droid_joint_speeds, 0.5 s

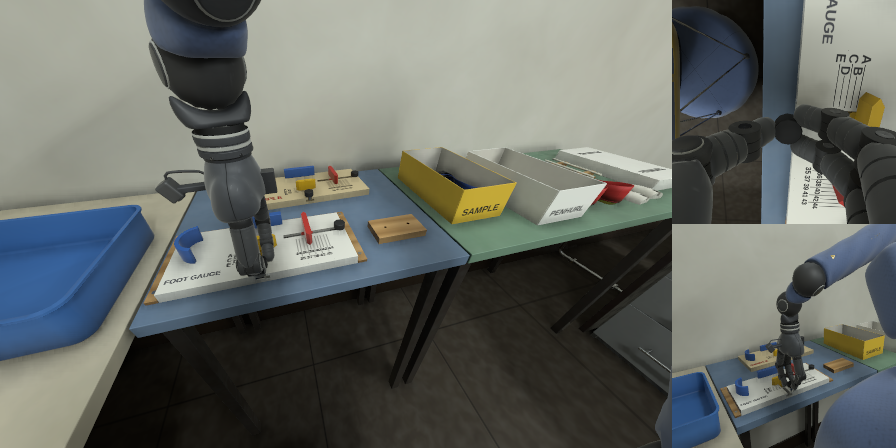R joints 151 14 -107 130 -47 44 -153, 417 87 69, -1 0 -100, 99 14 -1, 13, tips 0 -18 175, 15 18 177, -15 17 177. Torso joints 304. Base. Camera 140 -12 336, 80 -9 -59, -11 -99 0

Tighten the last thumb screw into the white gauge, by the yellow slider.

[-0.02, -0.02, 0.00, 0.02, 0.01, -0.05, 0.00, 1.00, 0.000, 0.000, 0.000, 0.000, 0.000, 0.000, 0.000, 0.000, 0.000, -0.001, 0.000, 0.000, 0.000]
